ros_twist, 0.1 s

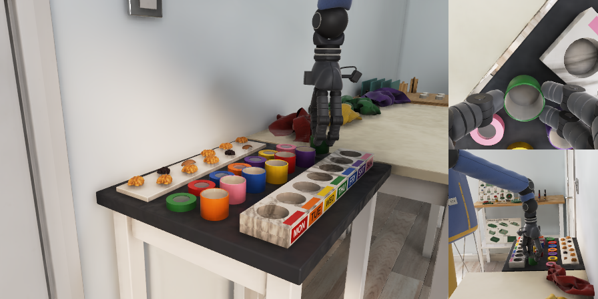R 733 -142 57, 0 0 -100, -86 50 0, 39, tips 0 -32 176, 15 29 178, -15 29 178. Camera 122 525 274, 81 -51 -28, -53 -85 1

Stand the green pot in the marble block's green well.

twist: {linear: {x: -0.104, y: 0.111, z: 0.137}, angular: {x: 0.01, y: 0.00, z: 0.49}}
gripper: {position: 0.024}
thumb: {thumb_x: 0.000, thumb_y: 0.000, thumb_z: 0.000}
index: {index_x: 0.000, index_y: -0.016, index_z: 0.005}
middle: {middle_x: 0.000, middle_y: -0.017, middle_z: 0.005}
